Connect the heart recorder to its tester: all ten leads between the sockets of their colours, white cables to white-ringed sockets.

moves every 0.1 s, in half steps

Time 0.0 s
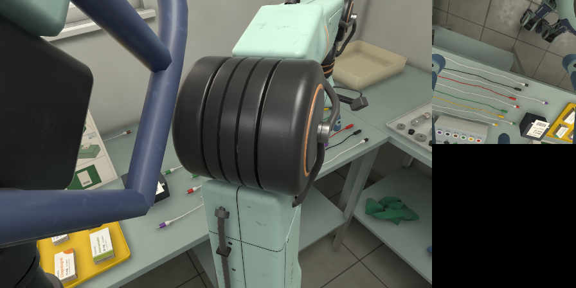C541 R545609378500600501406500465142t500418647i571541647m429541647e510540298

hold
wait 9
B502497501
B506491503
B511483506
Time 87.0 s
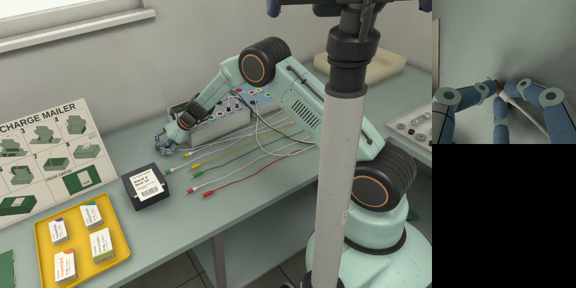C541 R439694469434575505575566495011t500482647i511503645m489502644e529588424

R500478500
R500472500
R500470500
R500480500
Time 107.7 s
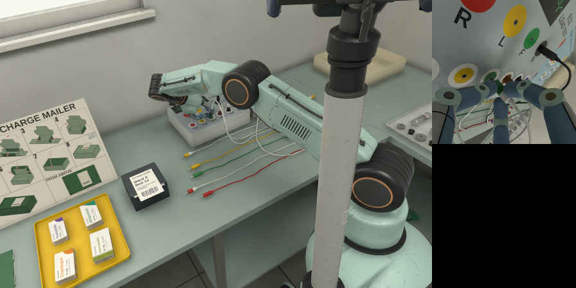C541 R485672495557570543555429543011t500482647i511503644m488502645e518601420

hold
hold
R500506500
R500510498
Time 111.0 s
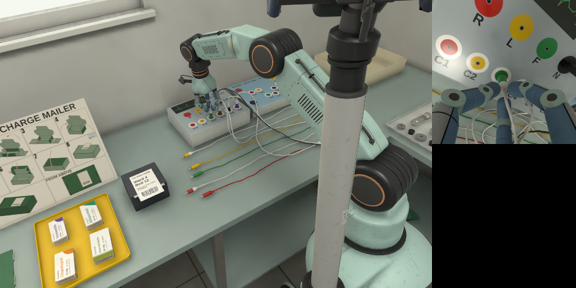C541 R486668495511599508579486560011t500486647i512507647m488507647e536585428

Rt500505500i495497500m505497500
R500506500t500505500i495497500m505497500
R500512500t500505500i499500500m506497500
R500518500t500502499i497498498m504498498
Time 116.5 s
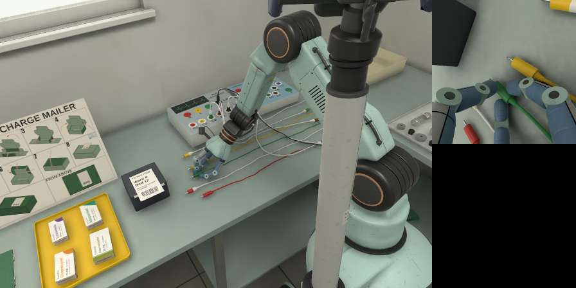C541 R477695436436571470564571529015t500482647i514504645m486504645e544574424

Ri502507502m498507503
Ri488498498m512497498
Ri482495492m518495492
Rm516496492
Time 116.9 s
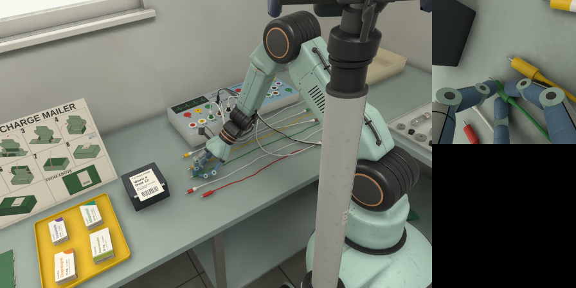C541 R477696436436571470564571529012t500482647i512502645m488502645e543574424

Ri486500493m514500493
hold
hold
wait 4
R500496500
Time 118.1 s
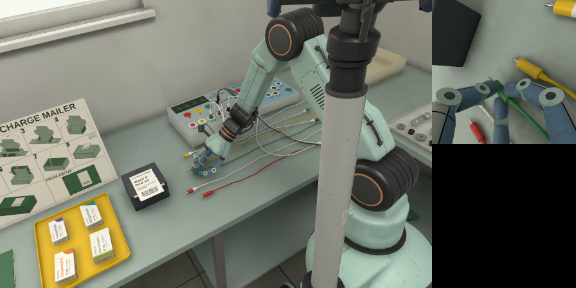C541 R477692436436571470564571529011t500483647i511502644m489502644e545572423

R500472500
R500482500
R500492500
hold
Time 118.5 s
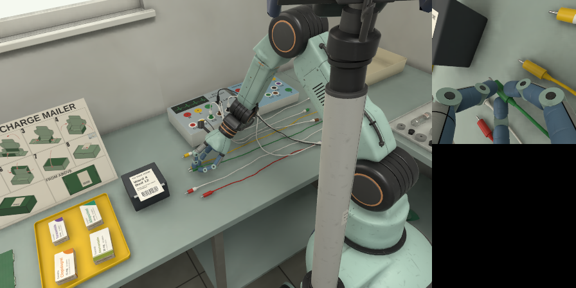C541 R477688436436571470564571529011t500483647i511502644m489502644e546569421

hold
R493484519509496489500
R487464541520490478500
R480446556528488472500
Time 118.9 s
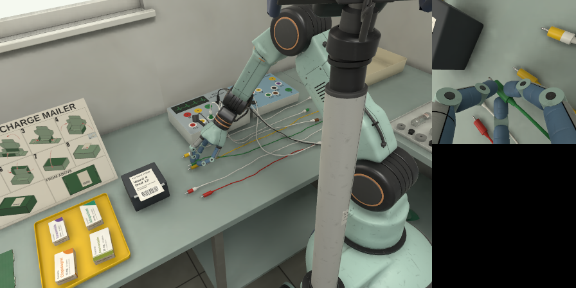C541 R475683442445580475570560539011t500483647i511502644m489502644e547566418

R477440568532486467500
R478438574535486465500
R478438578537486461500
R480440580539484461500
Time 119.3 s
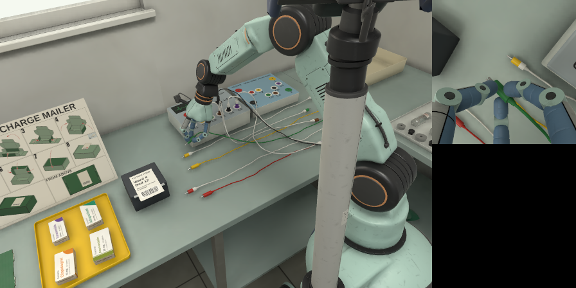C541 R471670458469595493576529559011t500483647i511502644m488502644e545564413

R484448581539484461500
R489454585539486461500
R491464587537486463500
R495474589537484463500
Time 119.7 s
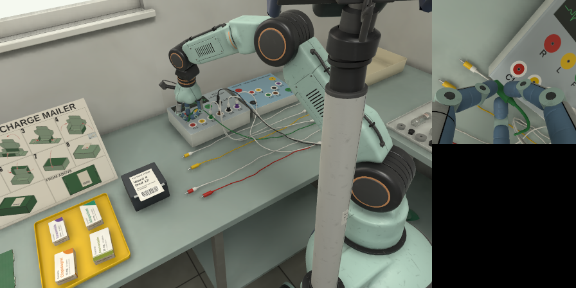C541 R469661475492598516572495569011t500483647i511502644m488502644e537570413

R501484590537484461500
R507494594537486461500
R513502595537484461500
R525510594537484461500
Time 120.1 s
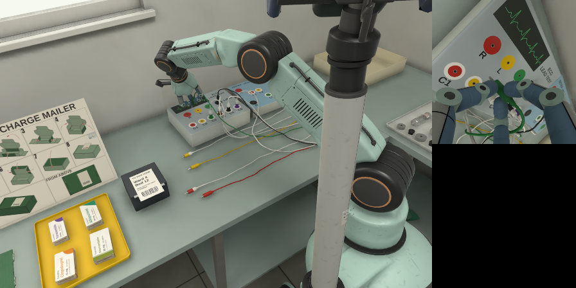C541 R470659496515589542558457570011t500483647i511502644m488502644e528582418

R535518588537484463500
R546528571532486467500
R550536550522490474500
R538538527513494485500
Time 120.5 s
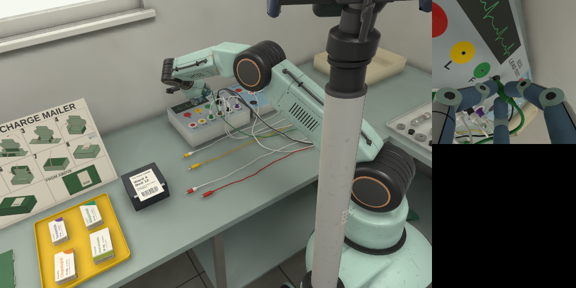C541 R480664513529571564537430561011t500483647i511502644m488502644e525590421

R521534510508496493500
R508522503
hold
hold
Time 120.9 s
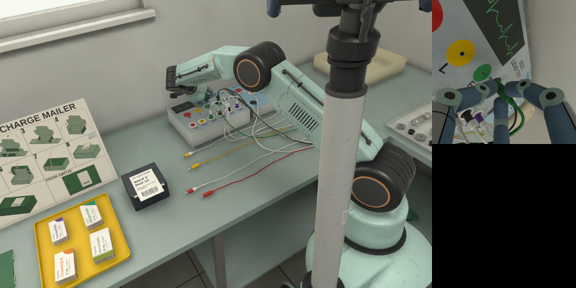C541 R482667514530569566536428560011t500483647i511502644m488502644e526590422

hold
hold
hold
R502510500496500496500
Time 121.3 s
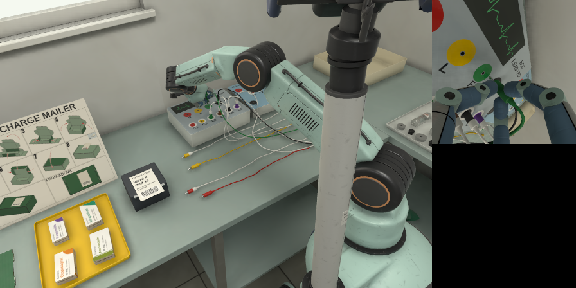C541 R482668514530569565535428560011t500483647i511502644m488502644e526590422

R504518500493500492500
R504518500
R500512500498500498500
R500510500
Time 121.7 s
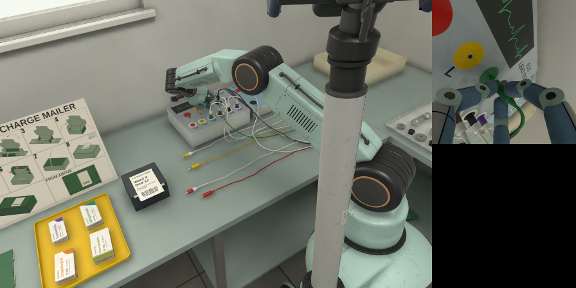C541 R483671514532570563533429562011t500483647i511502644m488502644e525593423

R500510500
hold
hold
hold
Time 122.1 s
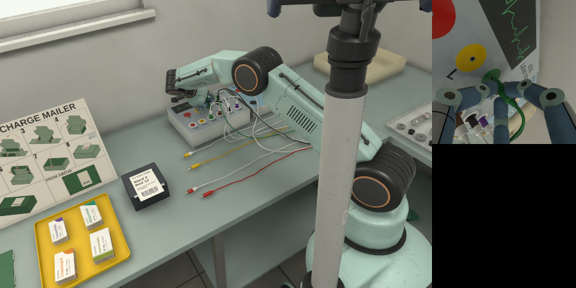C541 R483672514532570563533429562011t500483647i511503644m488502644e524594423

hold
hold
hold
hold
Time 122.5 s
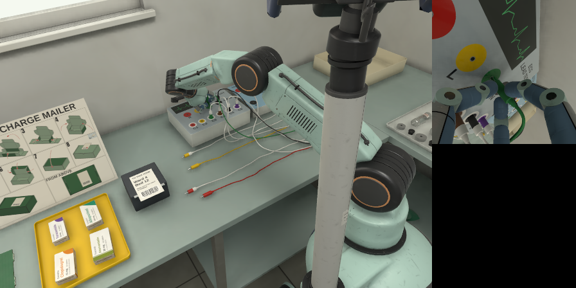C541 R483672514532570563533429562011t500483647i511503644m488502644e524594423

hold
R500506500
R500510500
R500512500
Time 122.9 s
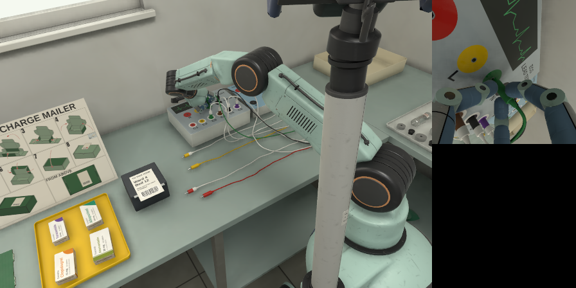C541 R483672514532570563533429562011t500483647i511504645m488503645e524594424

R500514500
R500512500
hold
hold
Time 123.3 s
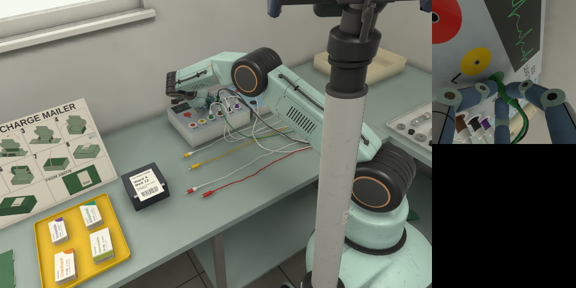C541 R483674513532570563533429562012t500483647i511505645m488504645e524595424

hold
hold
hold
R500504500t500497500i508506502m493508502
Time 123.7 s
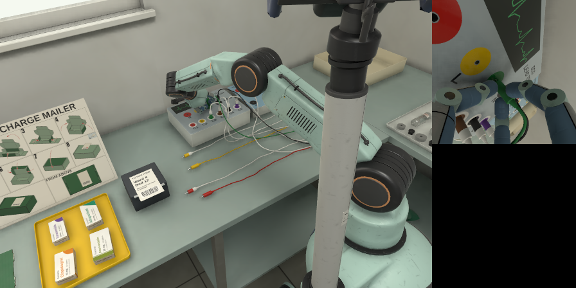C541 R483674513532570563533429562012t500483647i511505645m488504645e524595424

R500500500496500500500i509507503m492509503
R502496502485500507500i510507502m491509502
R504488504471500516500i505503501
R504484506464500521500i500499500
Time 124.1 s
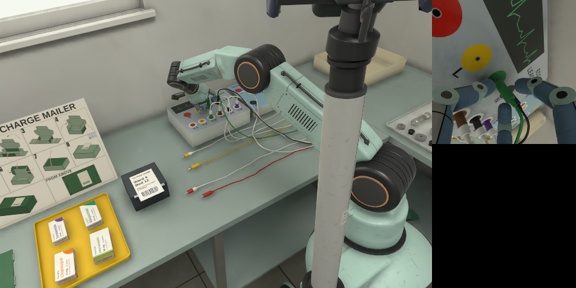C541 R483672513527581552538441572028t500480647i520512647m481512647e526593425

R505484508462500523500i498498500
R505486508464500523500
R504488506464500521500m500500501
R504488506462500521500
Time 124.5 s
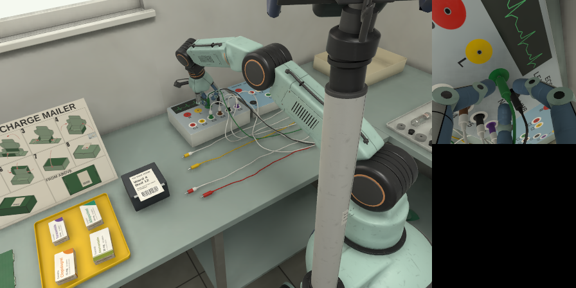C541 R483670514513595528544469584027t500480647i518510647m480512647e531595431

R504488506464500521500m500499501
R502492504479500514500i499500500m500499500
Rm501499500
R502500498498500500500
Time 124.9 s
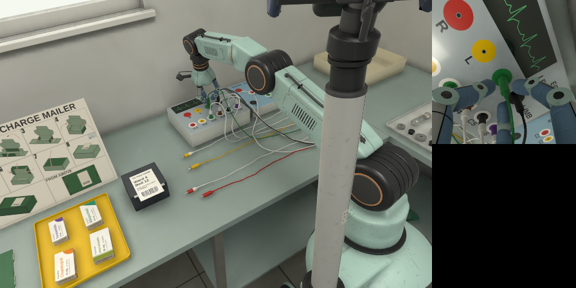C541 R483668514505599515546484587025t500480647i518510647m481511647e534602437

hold
hold
R500500502m500500499
hold
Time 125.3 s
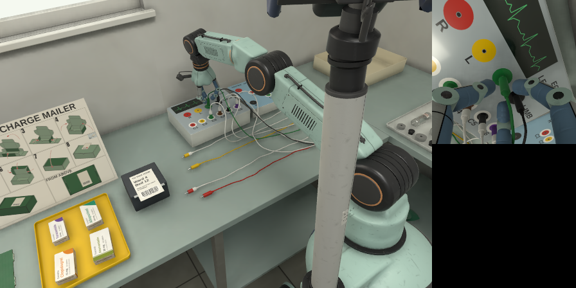C541 R483668514505599515546484587024t500480647i517510647m482510647e534603437

hold
Rm500501500
Rt500506500i495497500m503499501
R500496504500500502500
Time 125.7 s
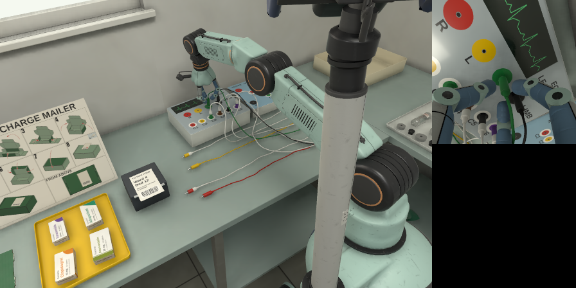C541 R483668514505599515546484587020t500482647i516509647m484509647e534603437

Rt500506500i495497500m504498501
Rt500506500i494497500m505497500
R500500502t500506500i495497500m505497500
Rt500506499i494497499m506497499
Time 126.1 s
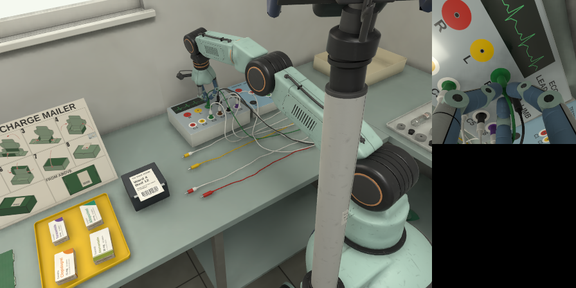C541 R483668515504599515546485587006t500490647i509505647m489506647e534604437

R500504500t500506499i494497499m506497499
R500510500t500505500i494497500m505497500
R500514500t500501500i498499499m502500499
R500518500t500504498i493496496m507496496
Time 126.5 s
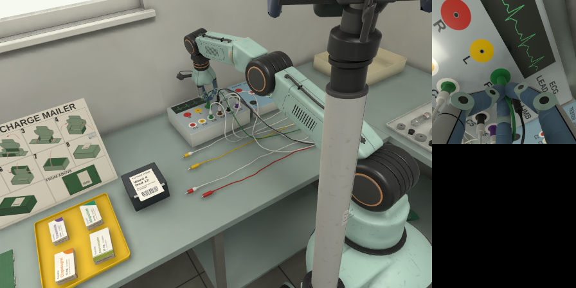C541 R483669515504599515546484587002t500494647i508505648m491505648e534603437

R500524500t500507496i488493492m512493493
R500526500t500509495i485491491m515491492
R500530502
R500530502
